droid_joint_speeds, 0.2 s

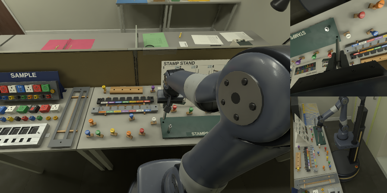R joints -4 11 113 -2 46 8, 400 19 180, 18 -1 -98, 4 100 0, 15. Torso joints 416. Head -3 50. Camera 17 150 717, 64 -3 -77, -5 -100 0

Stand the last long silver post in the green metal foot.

[0.00, 0.03, 0.00, 0.00, -0.03, 0.01, 1.00, 0.000, 0.00, 0.00]
